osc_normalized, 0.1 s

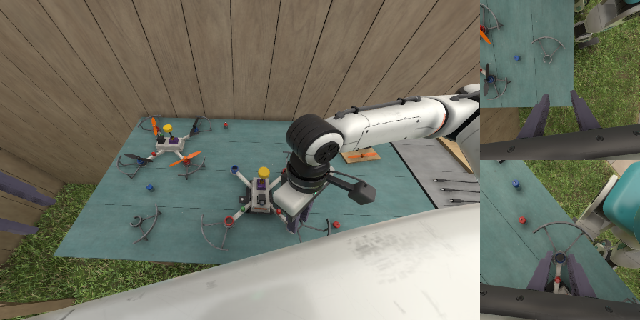R 223 -188 90, -22 -11 -97, -45 89 0, 32. L 331 350 200, 0 0 -100, -99 14 0, 45. Base. Camera 142 -17 514, 58 -14 -80, -23 -97 0

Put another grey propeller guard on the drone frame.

[-0.006, 0.001, -0.016, 0.000, 0.000, 0.000, 0.68, 0.000, 0.000, 0.000, 0.000, 0.000, 0.000, 0.30, 0.000, 0.000, 0.000]
